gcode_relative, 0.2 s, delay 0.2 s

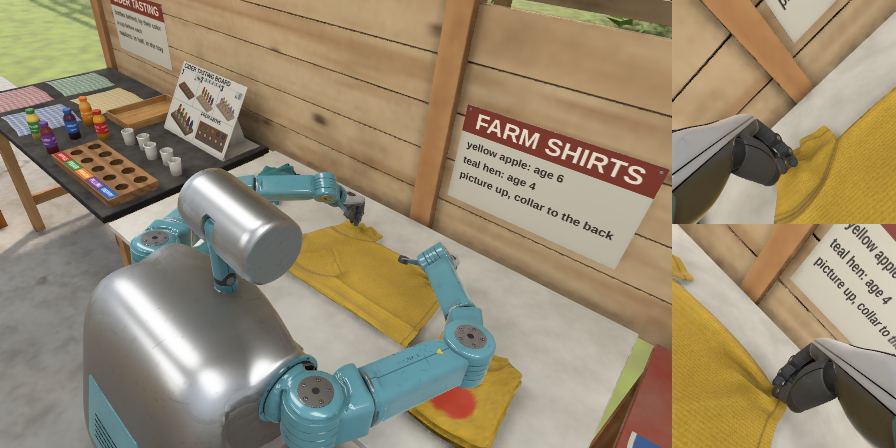R 732 -108 36, 16 2 -99, 98 12 16, 0, tips 16 44 122, 22 55 124, 5 54 124. L 736 232 50, 13 1 -99, -99 -6 -13, 0, tips 14 -55 117, 23 -48 124, 3 -51 123. Base. Camera -153 -516 906, 59 55 -60, 70 -71 4

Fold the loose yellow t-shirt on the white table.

T2 G91 G1 X2.9 Y-0.3 Z-3.6 A0.0 B1.5 C-0.5 S16.1
T2 M100 (thumb) -0.7 2.1 -0.6
T2 M100 (index) 0.8 -1.2 0.3
T2 M100 (middle) -1.4 -2.0 -0.7
